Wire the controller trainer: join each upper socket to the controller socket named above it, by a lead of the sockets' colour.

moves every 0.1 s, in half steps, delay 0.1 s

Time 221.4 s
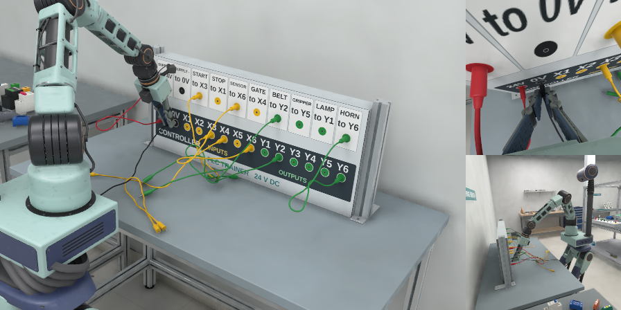C524 R457664684528587540582500443011e402558589

R515502524
R517502526
R519500526504500498500
R519498526504500498500
R514498518504500498500
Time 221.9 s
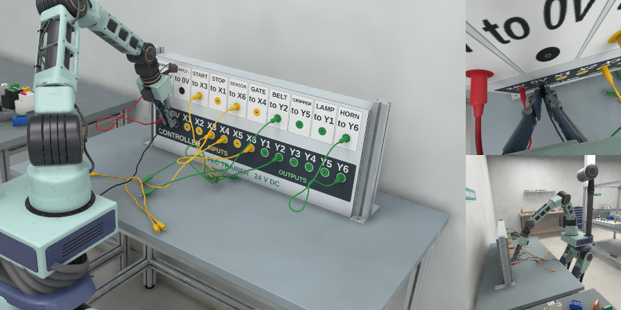C524 R457664684527589538582500443011e403559591

R511498511504500498500
R509498509
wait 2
R511498511
R514498516
R516498520
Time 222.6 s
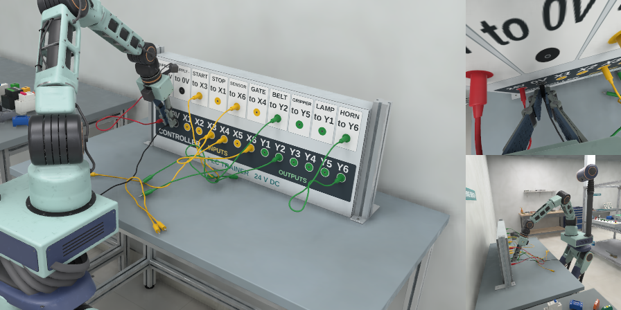C524 R457664684526589538582500443011e403558590

R518498522
R521498527
R523498529
R526496533
R528496535
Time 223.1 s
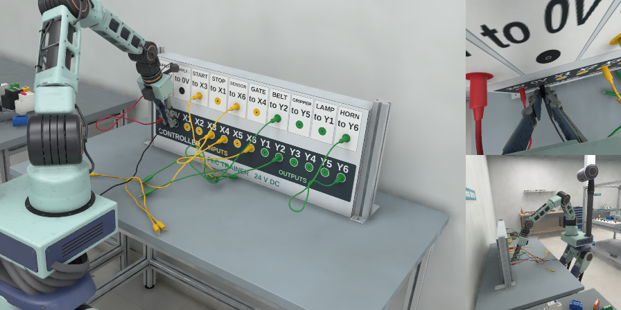C524 R457664684526590537582500443011e404559591

R530496536
R532494538509500495500
R527494529507502495500
R517494514
R511494507
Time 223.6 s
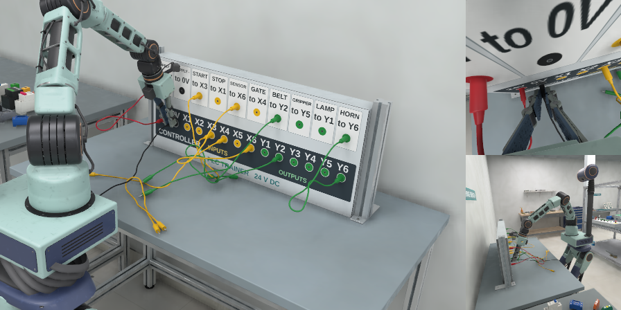C524 R457664684525591534582499443011e405560592

hold
R511492507
hold
hold
R513492510
R517492514
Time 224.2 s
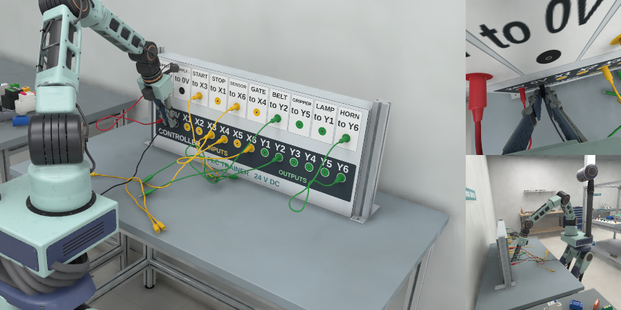C524 R457664684526590536582500443011e404559591

R520492518
R522492523
R525494527
R529492531
R530492534
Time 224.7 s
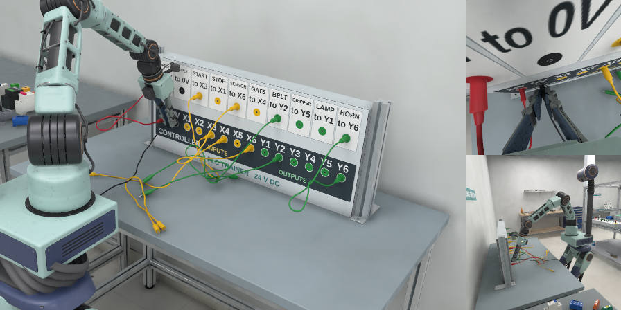C524 R458664684525591534582499443011e404560592

R534490536507502495500
R536488538
R538488541
R531486530511502493500
R519486512
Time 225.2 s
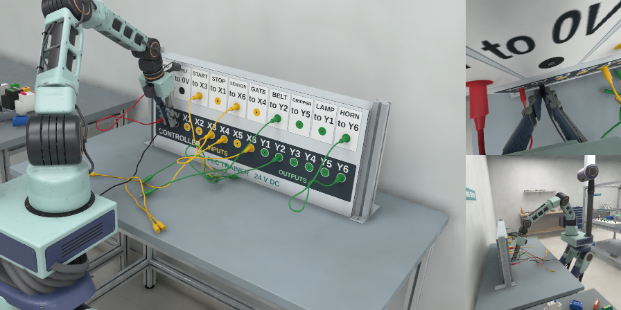C524 R458664685524592532582499442011e405562593

R514488504511502493500
R514488504
R514486504505502494500
hold
hold
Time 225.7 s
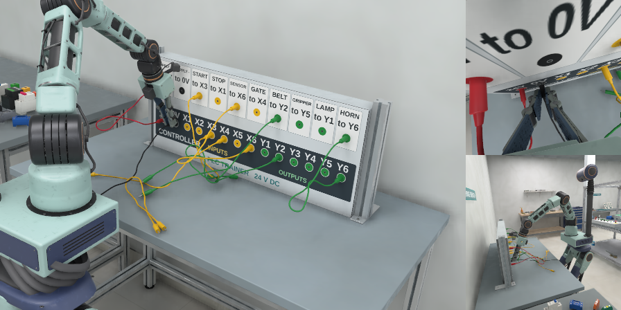C524 R458664684525591534582499442011e404559591

R500498498500500500500
hold
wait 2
R500500500
hold
hold
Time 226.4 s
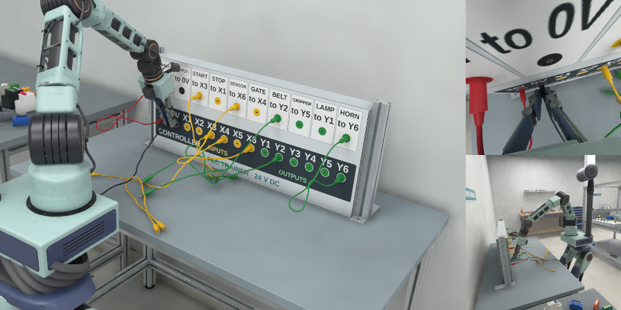C524 R458664684525591534582499442011e404559591

hold
R498500500500500500510
hold
hold
hold
R500500498
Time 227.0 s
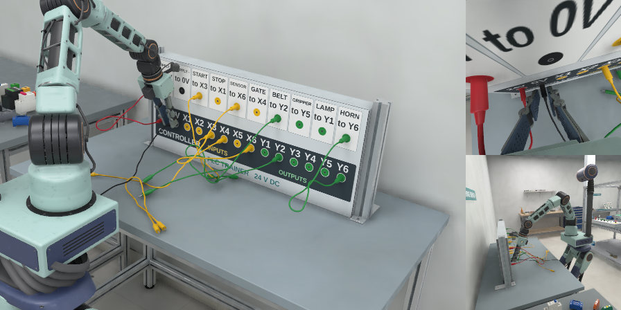C524 R457664684525591534582499442021e404560591

R499498490502502496500
R496498481504502496500
R489504477
R489510477
R488510483
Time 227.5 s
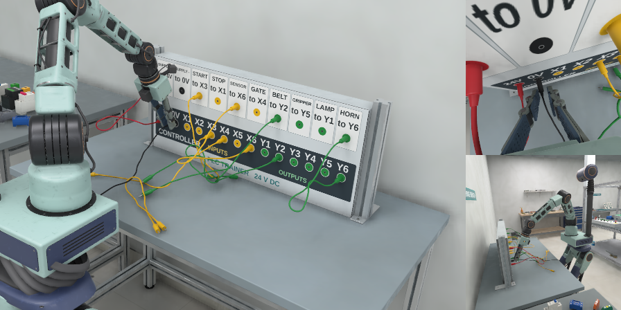C524 R456665680527589536581499442021e402557589

R491504489
hold
hold
R500500500500500500479
hold
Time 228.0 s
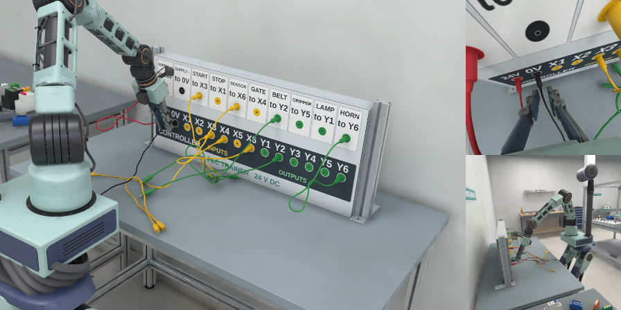C524 R454666678527590536581499442021e401556587

R500500500
hold
hold
hold
hold
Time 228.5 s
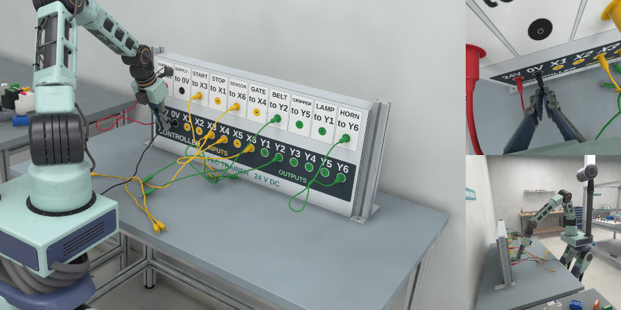C524 R454666679526590536582499442005e401556588

hold
R506498499
R508498503498500500500
R511498509498498500500
R515498514500496498500
R516500520502496498500
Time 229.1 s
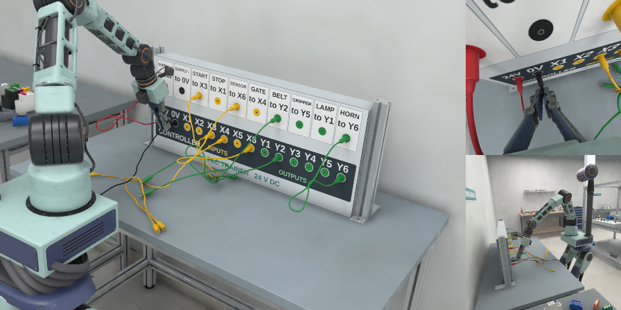C524 R454666679525590535582499443005e402556588

R517498524
R521498531504498498500
R522498535506498497500
R526496537509500495500
R524494533
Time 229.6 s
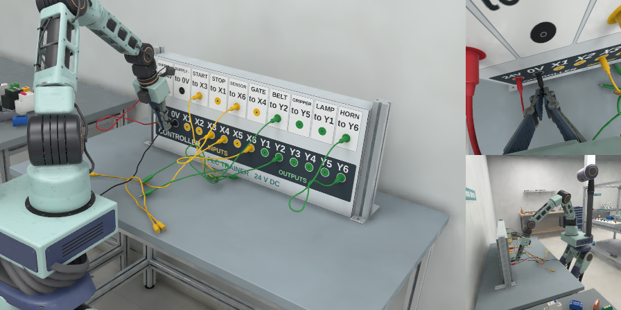C524 R454666680524591534583499444005e403557589

R523494531
R516494520
R509494509506500497500
R509492507
hold
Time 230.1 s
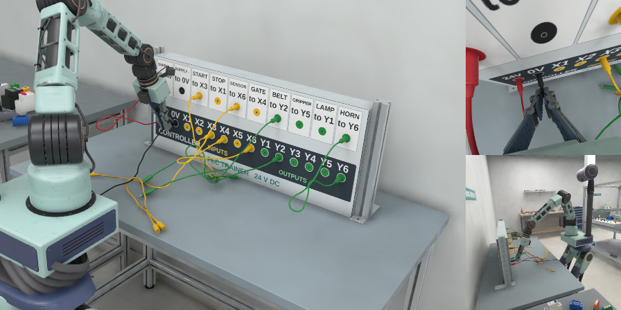C524 R454666680525591535583499444005e403557589

hold
R500500500500500500500
hold
hold
hold
R500500500500500500522
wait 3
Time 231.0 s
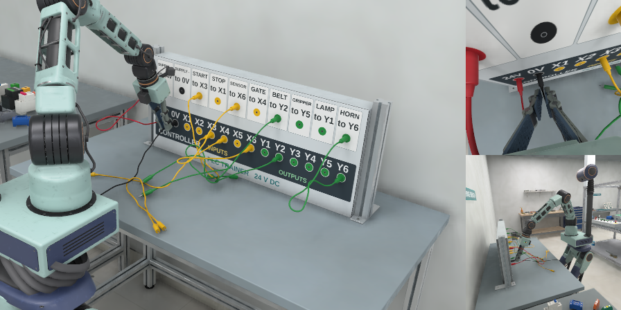C524 R454666680525590535583499444015e403557589

hold
hold
R500498500
R498478496502500498500
R497454488504498496500
R487444472502486498500
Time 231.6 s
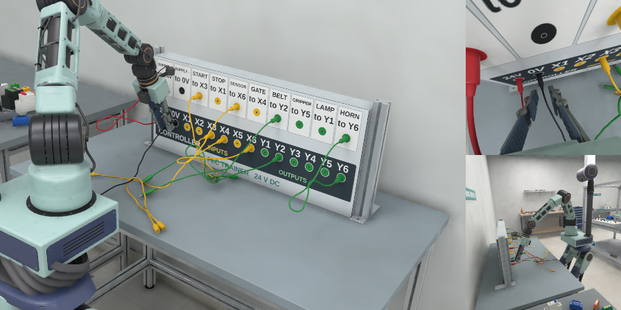C524 R454665679525590535583499444028e403556588

R478452459500472500500
R480470460498466502500
R482484462498462502500
R484498466498460502500
R486502468500462500500
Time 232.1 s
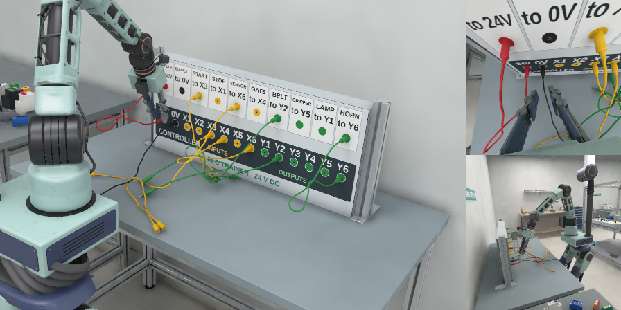C524 R450654670516590541594499466028e410543574

R486504468498460500500
R486506468498460502500
R487508468498460502500
R487508468500460500500
R487508468498460500500
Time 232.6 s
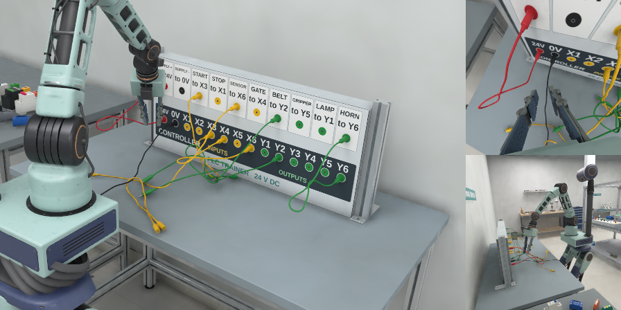C524 R446656661500590543600499502028e422538566

R487508468498460502500
R487510470498460502500
R487510470500462500500
R485510470500460500500
R486508468498460500500
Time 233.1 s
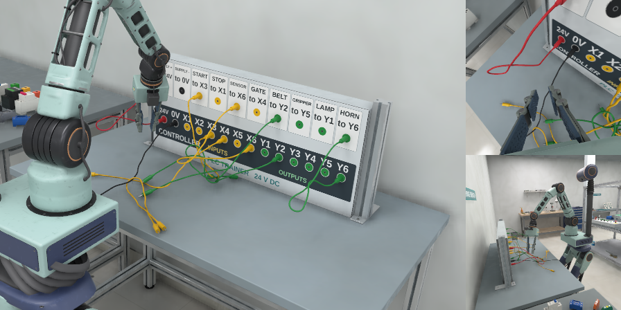C524 R443658653485591539593499537028e431537562

R487510470498460500500e514504502
R487510470498462500500
R487510470498462500500
R487508470498462500500
R487508472500462500500
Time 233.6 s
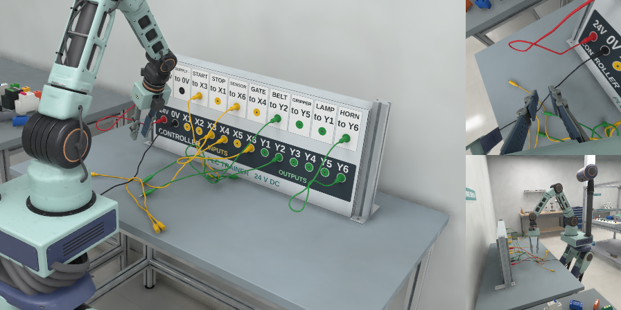C524 R439661645473591530573499568028e435538562

R485510472500460500500
R487510470498460500500
R487510472498462500500
R487508472500462498500
R485508470500462498500
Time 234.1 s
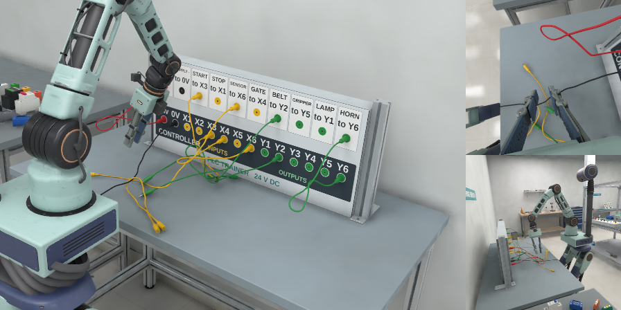C524 R436663637464592518544500590028e439540563

R483510470498460500500
R485510472498460500500
R487510472500462500500
R485510470500462498500
R485510470500462498500
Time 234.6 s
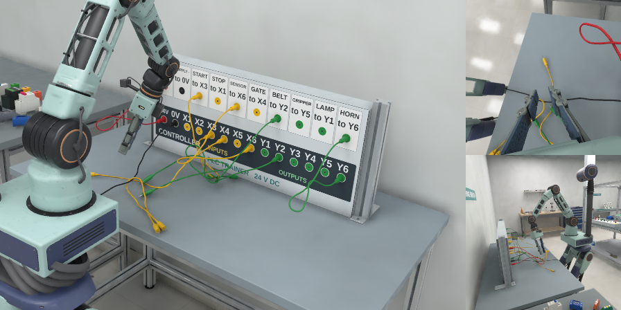C524 R432666629461592504508499600028e441541564

R483510472500460500500
R485510472500462500500
R485510470498462498500
R483510470500462498500
R483510472500460500500
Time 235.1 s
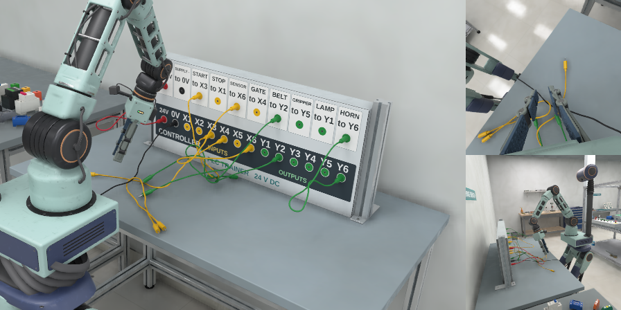C524 R428668621464593490473500596028e441542566

R483508472500460500500e487502509
R483510472500462498500
R483510470500462498500
R484510468500460500500
R482512466500460500500
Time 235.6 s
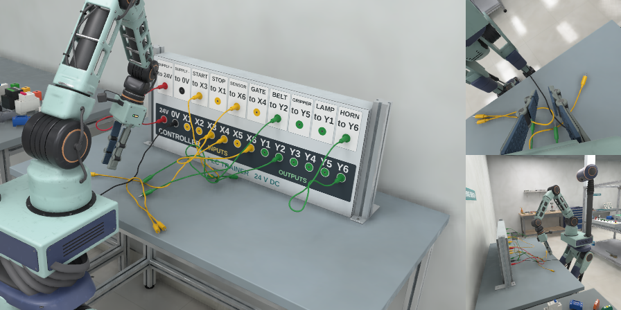C524 R423671613470593478440500580028e438543568

R478518463500464498500
R477528457500472498500
R477538453500480500500
R486540466
R492536485
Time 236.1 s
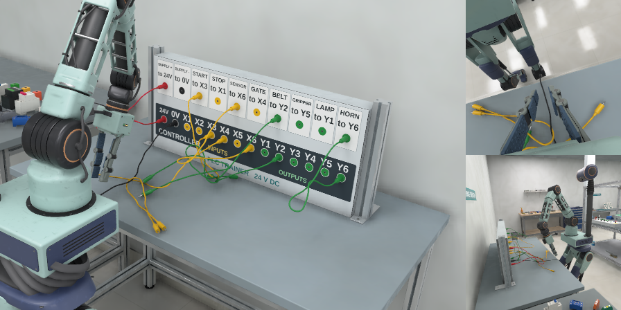C524 R417677603479593471419500558028e436543569

R498522498500500500500
R500510500
hold
hold
R500514498500500500496
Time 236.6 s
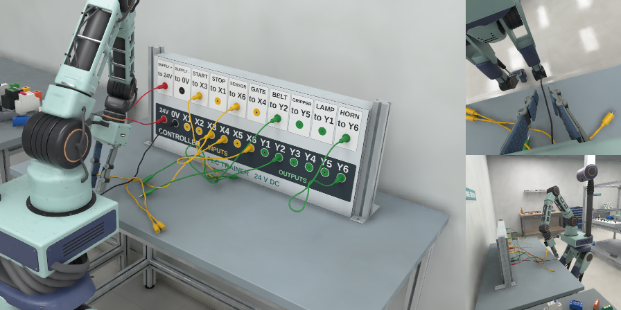C524 R416683601479593470418500557028e437545572

R500526498
R498526498
R498520500
R498512498
R500504500
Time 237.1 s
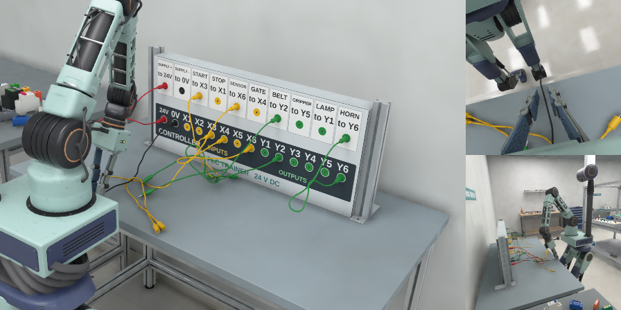C524 R416688600479593470418500557024e438548575

hold
hold
R500502502
R500504502
R500508502
R500510500
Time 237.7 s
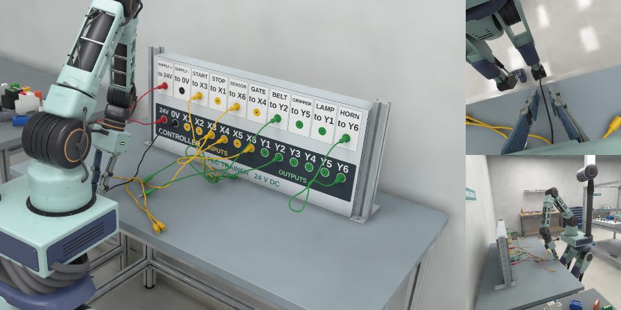C524 R416689600479593470418500557024e439548576

R500510500
R500510500
R500512500
R500512500
R500512500
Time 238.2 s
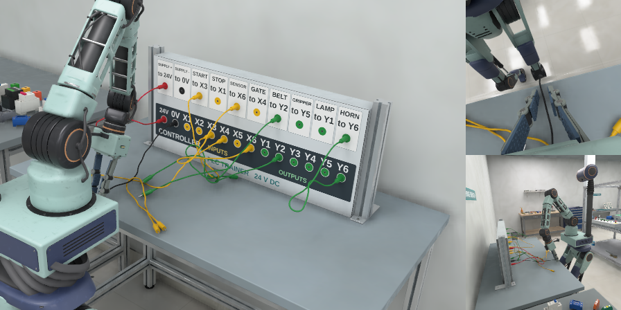C524 R416692600479593470418500557024e439550578

R500500500
hold
hold
hold
R500500500
